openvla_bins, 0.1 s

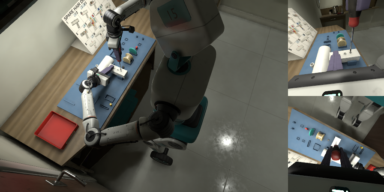R -142 -230 1070, 0 44 90, -14 89 -43, 29. L -206 -183 1209, 41 -52 75, 89 41 -20, 0. Base. Camera 1091, 0 -44 -90

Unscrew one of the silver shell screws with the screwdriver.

128 129 128 127 148 168 0 128 128 128 128 128 128 0 128 128 128
